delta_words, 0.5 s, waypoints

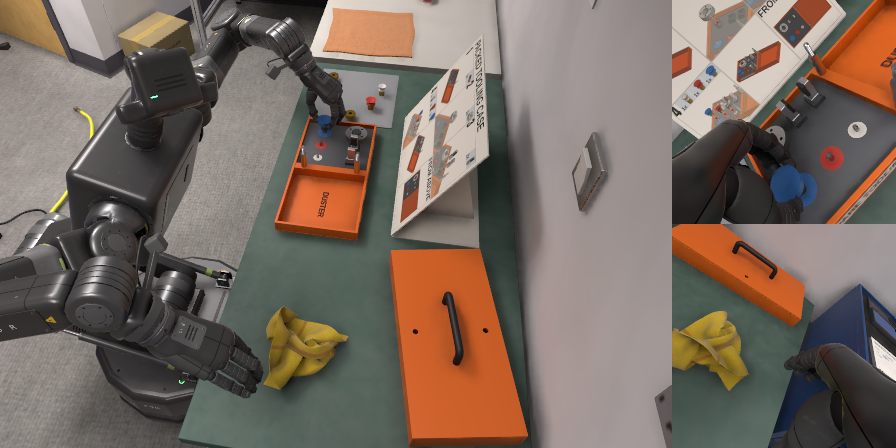R -175 712 322, 0 100 0, 99 0 -16, 96, tips 15 -12 123, 21 106 124, 4 106 125, -13 107 122, -28 104 102. L -26 806 1023, 0 100 0, -91 0 42, 26, tips 14 -25 124, 24 -66 126, 5 -65 125, -10 -43 56, -22 -42 51. Base. Camera 862, 0 77 64, 100 0 0

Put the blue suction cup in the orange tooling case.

R right 0 L down 9 near 1 close 15t501483496i499509497m501508497r500500501l500500500 B500500500
